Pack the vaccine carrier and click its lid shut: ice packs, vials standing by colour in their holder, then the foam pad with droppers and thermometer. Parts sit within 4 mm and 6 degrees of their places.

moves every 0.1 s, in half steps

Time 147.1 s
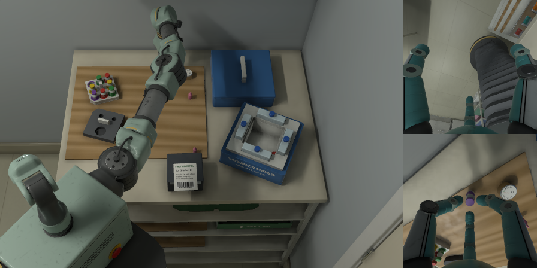C557 R479862569502599510549508413029t500478647i520511646m481511646e484790493 L331817414500600500560500580142t500582647i571459647m429459647e304763349

R499520496
R499516496
hold
hold
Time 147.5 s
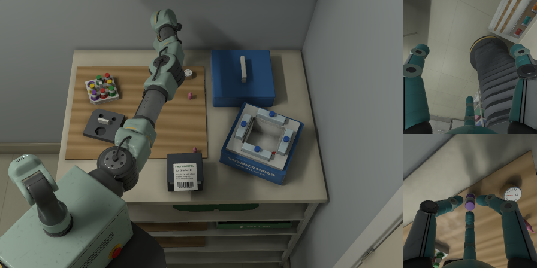C557 R479866569502599510549508413029t500478647i520511646m481511646e483792494 L331817414500600500560500580142t500582647i571459647m429459647e304763349

hold
Rt500504500i497499500m503498500
Rt500505500i496498500m504498500
Rt500505500m504498500
Rt500505500i496498500m504498500
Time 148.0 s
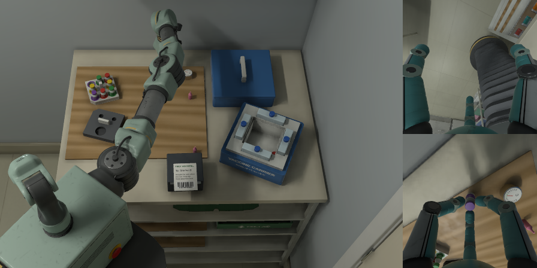C557 R479866569502599510549508413021t500482647i517509646m484510646e483792494 L331817414500600500560500580142t500582647i571459647m429459647e304763349

Rt500505500i496498500m504498500
Rt500505500i496498500m504498500
Rt500501500i499500500m502499500
Rt500505498i494496497m506496497
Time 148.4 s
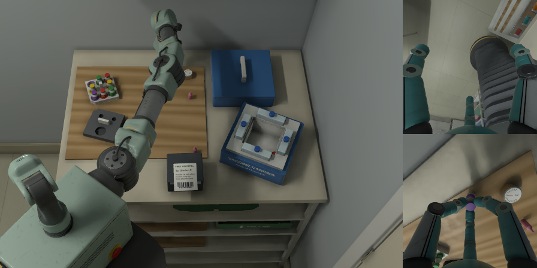C557 R479866569502599510549508413016t500486647i515509647m486508647e483792494 L331817414500600500560500580142t500582647i571459647m429459647e304763349

Rt500509495i488493493m512493493
Rt500513493i483490490m516490490
Rm516491490
R500496494i485491491
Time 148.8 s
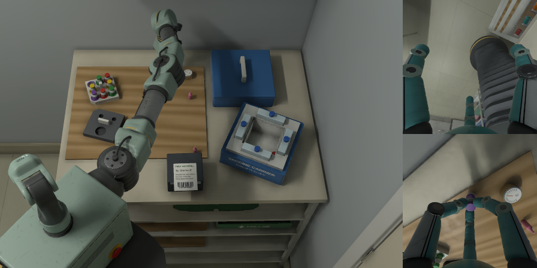C557 R479866569502599510549508413013t500487646i513508646m487507646e483792494 L331817414500600500560500580142t500582647i571459647m429459647e304763349

hold
hold
R490480492
R475466487
R443456476499504502500e512470496 Le501504504
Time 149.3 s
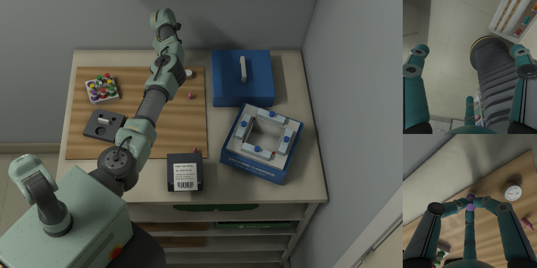C557 R477864569502599510549508413013t500487646i513508646m487507646e484790493 L331817414500600500560500580142t500582647i571459647m429459647e304763349

R414454467499506502500
R391454459497510501500
R383452458497510501500
R379454457497512501500
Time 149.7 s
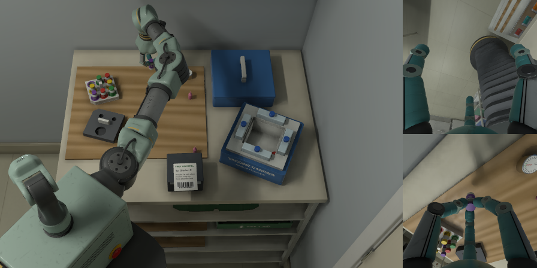C557 R461857563502600509544507411013t500487646i513508646m487507646e486785493 L331817414500600500560500580142t500582647i571459647m429459647e304764349

R378454456497514503500
R378456456495514503500
R378456456495514503500
R376462456496514501500
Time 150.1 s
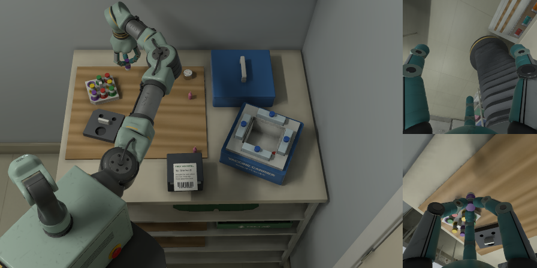C557 R439850556501600507537506407013t500487646i513508646m487507646e480782495 L331817414500600500560500580142t500582647i571459647m429459647e304764349

R376470456497514501500
R376486456497512501500
R381506458497512501500
R400534464497510501500e420508513
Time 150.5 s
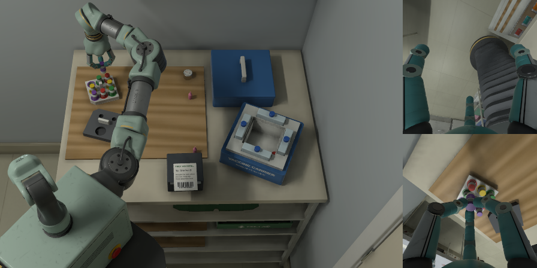C557 R417847549502600505529504404013t500487646i513508646m487507646e468780497 L331817414500600500560500580142t500582647i571459647m429459647e304764349

R425554472497508501500
R459558484497506501500
R480548491
R496526494m516493491
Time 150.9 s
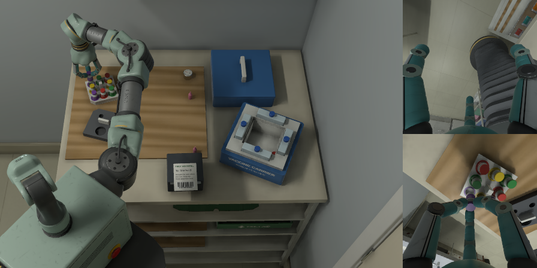C557 R407857546502600503525503403013t500487646i513508646m487507646e459783498 L331817414500600500560500580142t500582647i571459647m429459647e304764349

R499510496
R501498496
hold
hold
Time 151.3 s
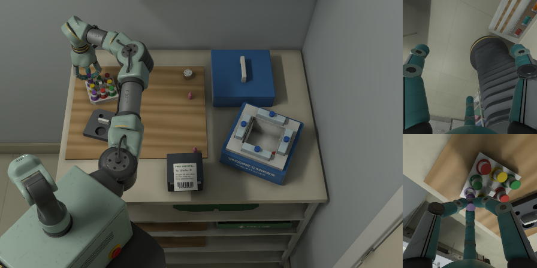C557 R407858546501600503525503403013t500487646i513507646m487508646e459784498 L331817414500600500560500580142t500582647i571459647m429459647e304764349

hold
hold
R503496499
hold
hold
